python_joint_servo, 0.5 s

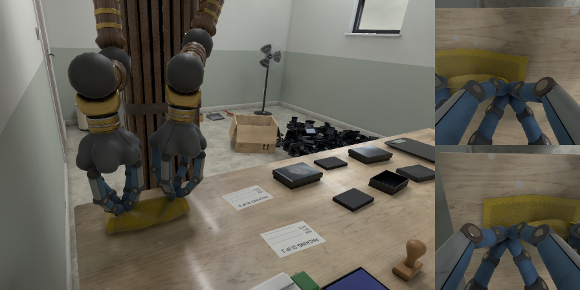R joints -2 9 14 91 2 -100 -57, 600 -318 936, 0 8 -100, 71 71 6, 5, tips 0 -12 178, 13 0 179, -1 12 179, -15 1 178. L joints -61 31 40 66 -13 -86 -19, 600 -196 937, 1 -12 -99, -71 70 -9, 1, tips 0 13 177, 11 0 179, 0 -8 179, -15 1 177. Torso joints 651. Camera 1145 -380 1297, -81 45 -38, 47 88 4
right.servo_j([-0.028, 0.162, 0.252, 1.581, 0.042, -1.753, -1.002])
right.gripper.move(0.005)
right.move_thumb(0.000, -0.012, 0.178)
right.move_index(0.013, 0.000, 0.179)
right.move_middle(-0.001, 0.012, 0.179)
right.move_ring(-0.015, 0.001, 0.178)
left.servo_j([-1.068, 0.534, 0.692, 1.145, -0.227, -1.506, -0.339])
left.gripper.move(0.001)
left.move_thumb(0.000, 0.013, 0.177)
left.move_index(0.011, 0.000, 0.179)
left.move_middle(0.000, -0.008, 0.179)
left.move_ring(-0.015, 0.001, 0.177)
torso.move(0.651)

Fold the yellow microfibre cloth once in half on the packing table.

right.servo_j([-0.025, 0.130, 0.255, 1.618, 0.051, -1.760, -0.999])
right.gripper.move(0.000)
right.move_thumb(0.000, 0.013, 0.161)
right.move_index(-0.025, 0.000, 0.150)
right.move_middle(0.000, -0.025, 0.150)
right.move_ring(0.019, 0.000, 0.153)
left.servo_j([-1.091, 0.508, 0.694, 1.177, -0.204, -1.522, -0.335])
left.gripper.move(0.000)
left.move_thumb(0.000, -0.010, 0.162)
left.move_index(-0.027, 0.000, 0.150)
left.move_middle(0.000, 0.028, 0.149)
left.move_ring(0.017, 0.000, 0.154)
